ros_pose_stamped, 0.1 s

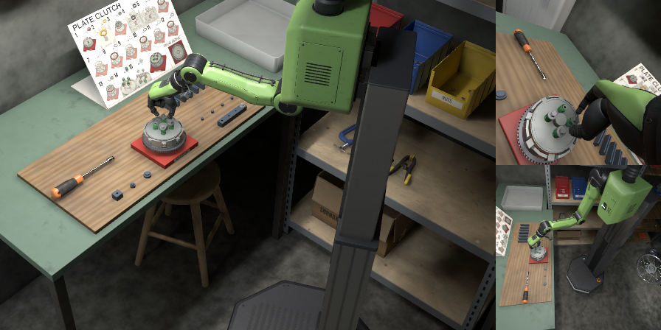R 526 -212 978, 0 -10 -99, 100 -1 0, 14, tips 15 26 124, 15 67 125, 6 43 74, -10 40 66. Base. Camera -66 1321 2317, 15 -71 -69, -97 -24 4
pose: {position: {x: 0.5259, y: -0.2122, z: 0.9777}, orientation: {x: 0.711, y: 0.702, z: -0.037, w: 0.037}}
gripper: {position: 0.0141}
thumb: {thumb_x: 0.0150, thumb_y: 0.0262, thumb_z: 0.1245}
index: {index_x: 0.0154, index_y: 0.0674, index_z: 0.1251}
middle: {middle_x: 0.0065, middle_y: 0.0432, middle_z: 0.0745}
ring: {ring_x: -0.0100, ring_y: 0.0404, ring_z: 0.0662}
base: {forward: 0.0000, left: 0.0000, turn_left: 0.000}

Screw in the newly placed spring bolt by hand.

pose: {position: {x: 0.5259, y: -0.2118, z: 0.9759}, orientation: {x: 0.712, y: 0.701, z: -0.037, w: 0.037}}
gripper: {position: 0.0138}
thumb: {thumb_x: 0.0150, thumb_y: 0.0267, thumb_z: 0.1242}
index: {index_x: 0.0152, index_y: 0.0677, index_z: 0.1251}
middle: {middle_x: 0.0064, middle_y: 0.0432, middle_z: 0.0745}
ring: {ring_x: -0.0100, ring_y: 0.0404, ring_z: 0.0663}
